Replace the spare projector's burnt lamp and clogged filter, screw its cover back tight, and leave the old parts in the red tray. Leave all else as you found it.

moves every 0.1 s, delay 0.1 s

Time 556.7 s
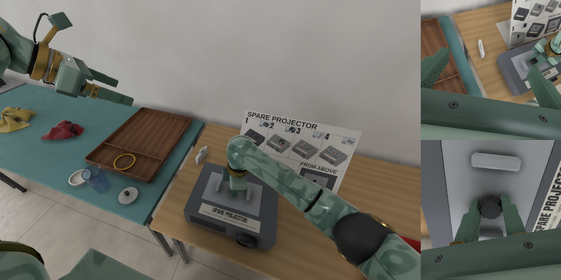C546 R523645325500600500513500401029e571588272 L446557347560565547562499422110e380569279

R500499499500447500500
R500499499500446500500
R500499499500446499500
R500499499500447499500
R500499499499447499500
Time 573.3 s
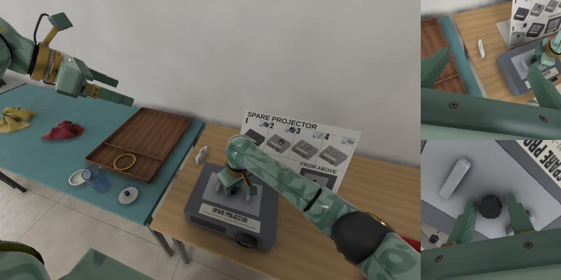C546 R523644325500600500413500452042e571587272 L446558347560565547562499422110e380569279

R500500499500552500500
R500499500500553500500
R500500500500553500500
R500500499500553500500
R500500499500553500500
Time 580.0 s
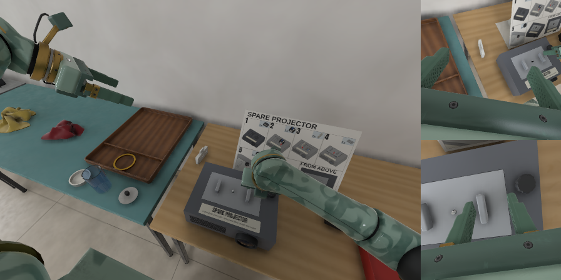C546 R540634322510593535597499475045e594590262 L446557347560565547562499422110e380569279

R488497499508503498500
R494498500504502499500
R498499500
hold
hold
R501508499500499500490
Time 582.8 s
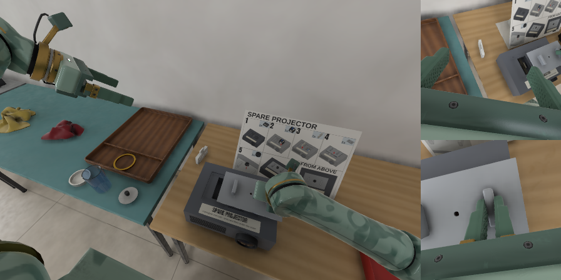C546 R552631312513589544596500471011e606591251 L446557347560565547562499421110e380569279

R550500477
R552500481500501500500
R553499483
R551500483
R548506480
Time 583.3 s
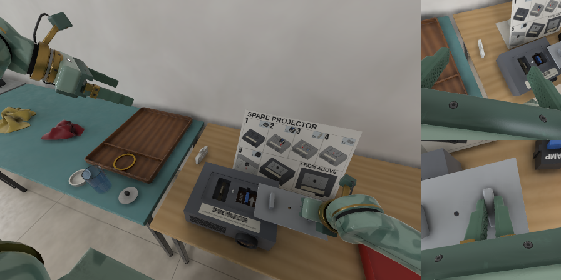C546 R579631301513589544595500470011e626581229 L446557347560565547562499421110e380569279

R543514476
R528526471
R512537469
R507545473
R507548480500500499500
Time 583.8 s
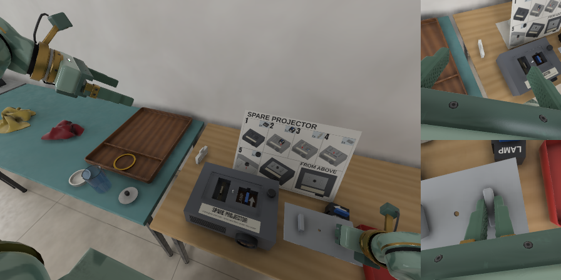C546 R597643287513589544595500470011e633573209 L446557347560565547562499421110e380569279

R507547486
R505542492
R503533496
R501523498500500500523
R499512499
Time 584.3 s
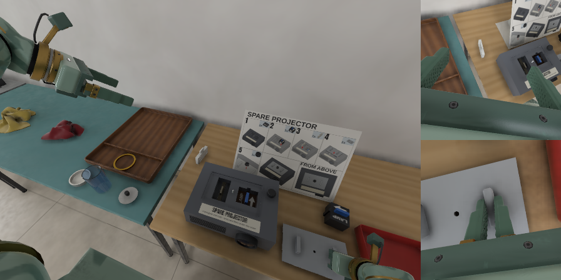C546 R601666281514589544595500470011e630581206 L446557347560565547562499422110e380569279

R499503500
hold
hold
hold
R499488500
R497474501500500500506
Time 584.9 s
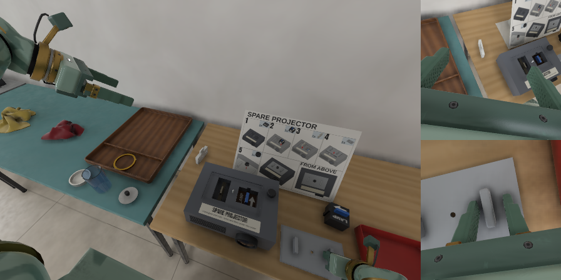C546 R601669281514589544595500470034e629582207 L446557347560565547562499422110e380569279

R489465507
R479463514500500500506
R472463520
R470464524
R468466526
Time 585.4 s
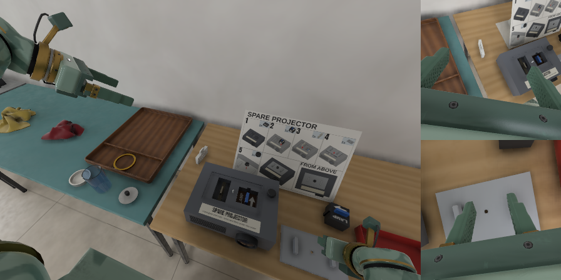C546 R591649287514589544595500470044e630580210 L446557347560565547562500422110e380569279

R465470527
R460481526
R456491524
R454496525
R454499526
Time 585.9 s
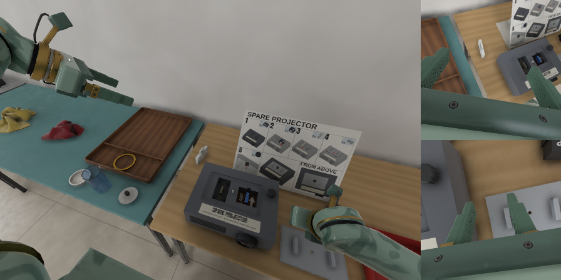C546 R570638301514589544595499470044e620589230 L446557347560565547562500422110e380569279

R455499527
R456499527
R456499528
R458500526501499501500
R466499521
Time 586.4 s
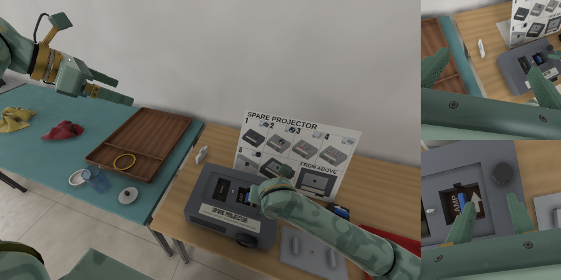C546 R545638316514589544595499470044e599597251 L446557347560565547562500422110e380569279

R475499516
R487499508
R497499502500500500500
hold
hold
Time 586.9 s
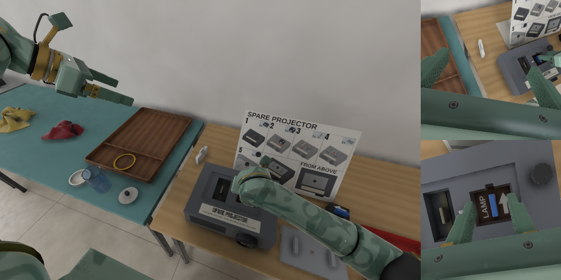C546 R536638322514589544596500471044e588597259 L446557347560565547562500422110e380569279

R500510500500500500486
R500519500500500500481
R500521500
R500519500501500501500
R500517499
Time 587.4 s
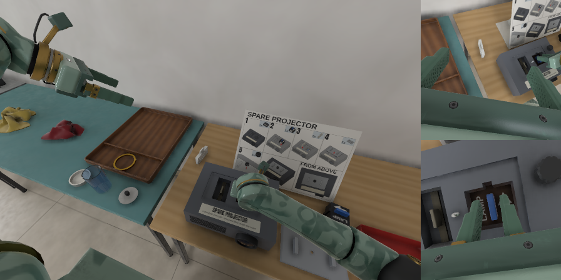C546 R536646322514589544596500470025e588598257 L446557347560565547562499422110e380569279

R501514499
R500508500500500500500
hold
hold
R500499499500500500474
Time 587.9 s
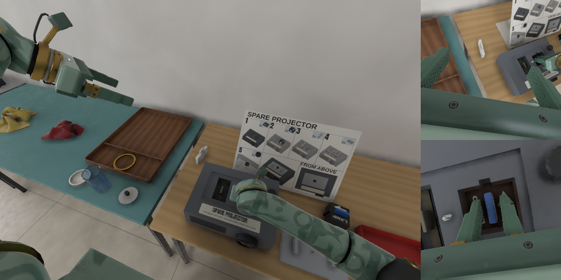C546 R536651322513588545596500470025e587599256 L446557347560565547562499422110e380569279

hold
hold
hold
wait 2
R500488500
R500476500
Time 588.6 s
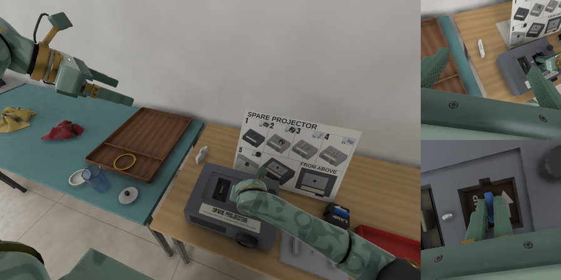C546 R536650322514589544596500470009e587599256 L446557347560565547562499422110e380569279

R500470500
R500468499
R500468499
R500468500
R503465502
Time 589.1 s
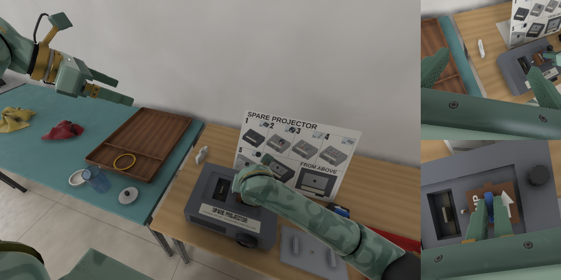C546 R536634322513589545596500470009e589596259 L446557347560565547562499422110e380569279

R508463505500499500500
R519464511500498500500
R529466516500498500500
R537478520500498500500
R541490523500498500500
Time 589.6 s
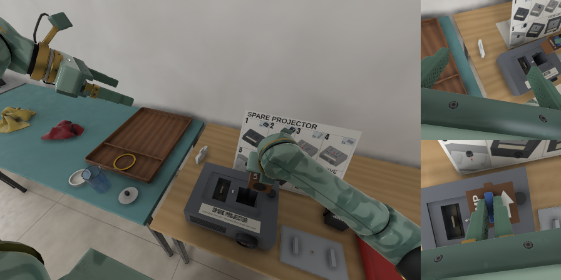C546 R546616328512589545596500473009e594589263 L446557347560565547562499422110e380569279

R536496520501498500500e515495493
R527498514501498500500
R515499507
hold
hold
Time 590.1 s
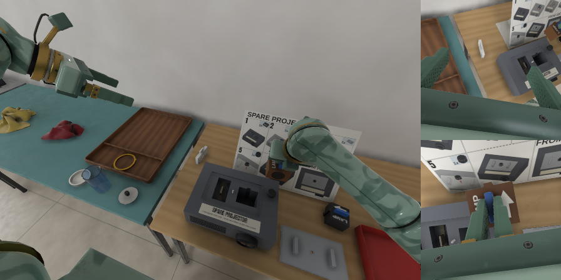C546 R560615336511589545597500476009e601585261 L446558347560565547562500422110e380569279

hold
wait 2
B500499501
B499495503
B498490505
B497485508
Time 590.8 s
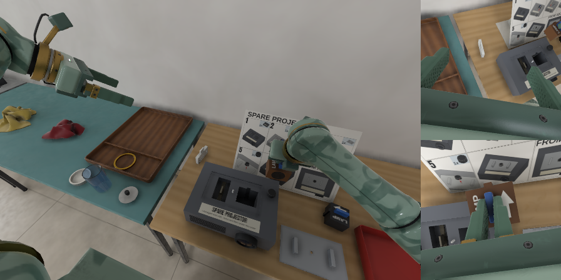C546 R560615336511589545597500476009e601585260 L446558347560565547562499422110e380569279

B497479512
B496474515
B495469517
B494464519
B494461522
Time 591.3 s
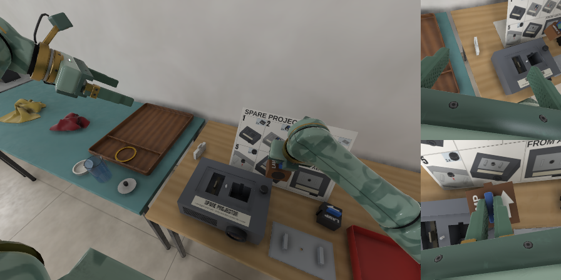C546 R560615336511589545597500476009e600585261 L446558347560565547562499421110e379569280

B493456525
B492453526
B492450527
B492448529
B492446530
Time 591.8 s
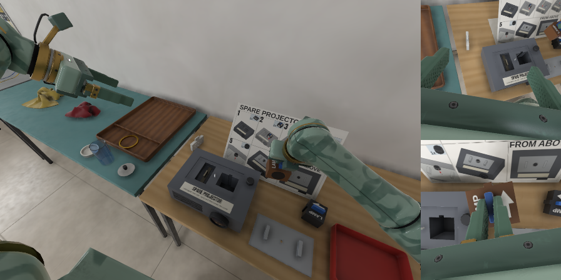C546 R560615336511588545597500476009e599585261 L446557347560565547562500422110e378569282

B492443531
B491443531
B491441532
B491442532
B491443532
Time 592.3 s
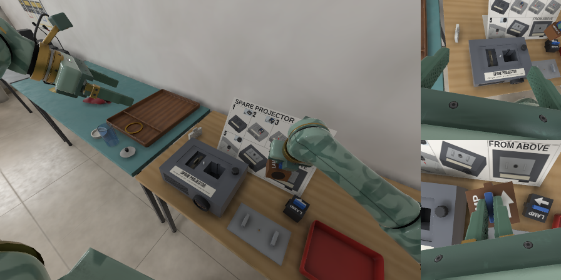C546 R560615336511588545597500476009e599585261 L446558347560565547562499422110e378569282

B492444531
B492444531
B492448529
B492449528
B493452526
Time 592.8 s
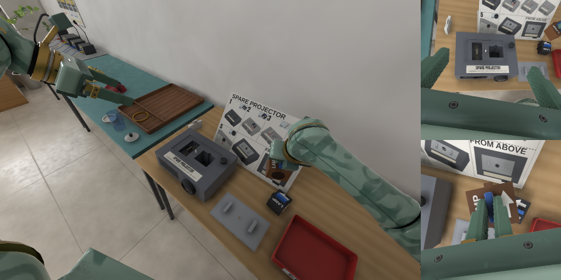C546 R560615336511589545597500476009e599585261 L446558347560565547562500422110e378569281

R500499500 B493456524
B493459523
B494464520
B495469517
B496473515
